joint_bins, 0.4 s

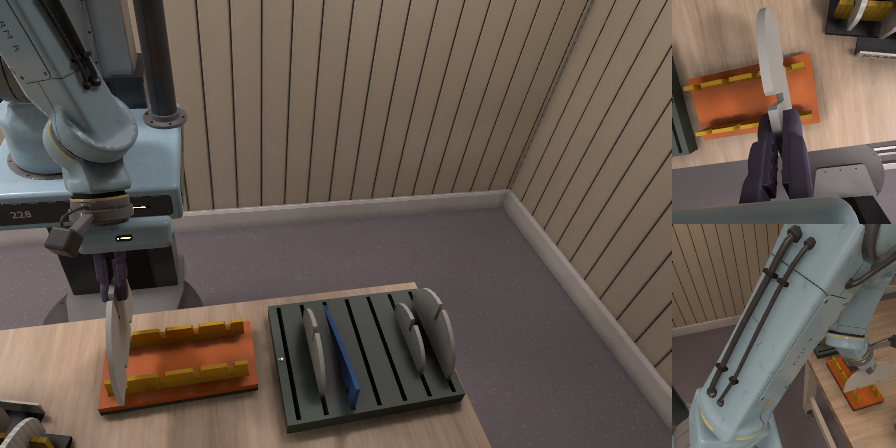R joints -4 27 25 137 -125 30 -51, 468 144 161, 52 0 -86, 1 -100 0, 5. Torso joints 521. Camera 895 280 641, -71 24 -66, 23 97 10

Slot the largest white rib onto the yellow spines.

131 131 129 129 119 131 134 0 128
